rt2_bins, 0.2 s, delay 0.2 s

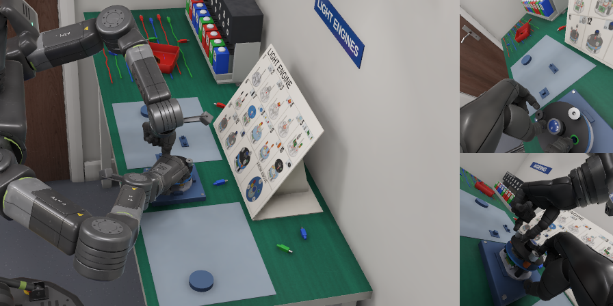R 465 -72 61, 36 40 -84, 56 63 54, 29, tips 15 17 124, 15 77 125, 7 44 75, -10 40 66, -21 39 60. L 460 11 84, 0 1 -100, -7 -100 -1, 12, tips 16 -28 125, 15 -67 126, 6 -44 70, -10 -40 65, -22 -39 57. Base. Camera 163 -1469 1246, 24 76 -60, 97 -25 8

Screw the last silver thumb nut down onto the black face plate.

0 128 128 128 128 128 128 186 128 128 128 128 128 129 128 128 128 128 128 128 128 128 128 128 128 128 128 128 128 245 127 124 128 128 133 128 128 129 130 128 128 128 129 128 128 128 128 128
